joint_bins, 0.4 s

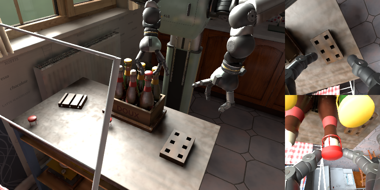R joints 112 16 -103 119 -67 -12 79, 502 38 276, 42 22 -88, -41 91 3, 32, tips 0 -26 145, 23 80 144, 0 23 146, -23 78 145. L joints 124 48 -130 95 -73 26 9, 537 336 252, -6 -9 -99, 55 83 -11, 51, tips 0 35 145, 23 -101 131, 0 -33 147, -23 -103 129. Torso joints 732. Base. Camera 1217 378 702, -73 -37 -57, -48 87 5

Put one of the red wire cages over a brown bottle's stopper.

126 127 127 128 129 125 128 35 128 128 128 128 128 128 128 128 128 128 128 128 128 128 128 128 128 128 128 104 128 128 128 128 128 128 128 128 128 128 128 128 128 128 128 128
